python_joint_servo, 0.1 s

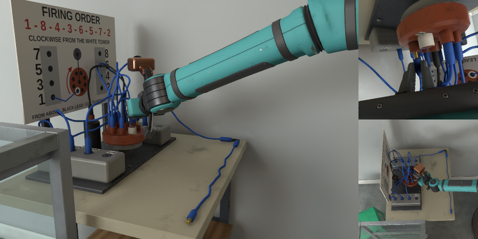R joints 30 11 102 -80 28 93, 752 -524 944, 44 -79 -42, 88 48 0, 13. Camera 571 387 1142, 5 -97 -22, -100 -5 0
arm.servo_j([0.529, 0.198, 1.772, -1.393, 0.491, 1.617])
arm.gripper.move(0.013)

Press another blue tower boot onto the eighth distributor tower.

arm.servo_j([0.529, 0.201, 1.773, -1.400, 0.491, 1.625])
arm.gripper.move(0.000)
